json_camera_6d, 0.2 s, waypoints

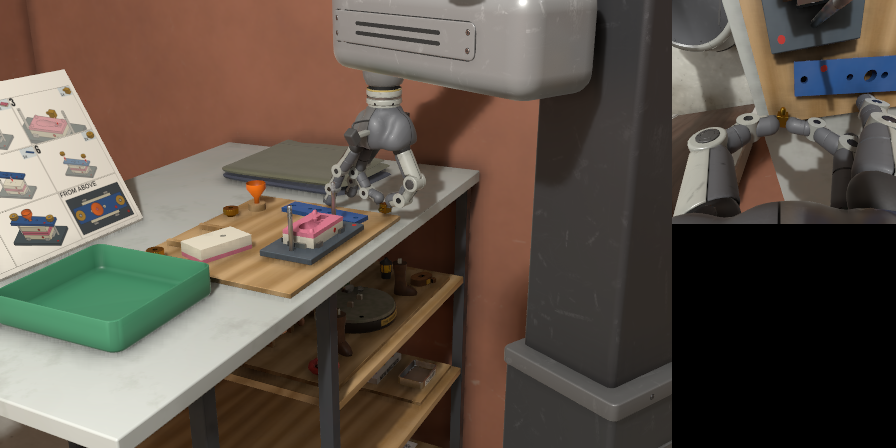R 85 -37 1408, 2 94 34, -75 -21 62, 7, tips 0 -18 158, 30 101 173, 0 13 160, -30 101 173. Base. Camera 470, -3 -94 -33
{"arm": {"position": [0.085, -0.037, 1.408], "rotation": [-0.656, 0.266, -0.706, -0.754, -0.206, 0.623], "gripper": 0.007, "thumb": [0.000, -0.018, 0.158], "index": [0.030, 0.101, 0.173], "middle": [0.000, 0.013, 0.160], "ring": [-0.030, 0.101, 0.173]}, "base": [0.000, 0.000, 0.000]}

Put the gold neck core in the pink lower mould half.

{"arm": {"position": [0.084, -0.065, 1.398], "rotation": [-0.657, 0.266, -0.706, -0.754, -0.206, 0.624], "gripper": 0.000, "thumb": [0.000, -0.013, 0.155], "index": [0.030, 0.096, 0.176], "middle": [0.000, 0.005, 0.155], "ring": [-0.030, 0.095, 0.176]}, "base": [0.000, 0.000, 0.000]}
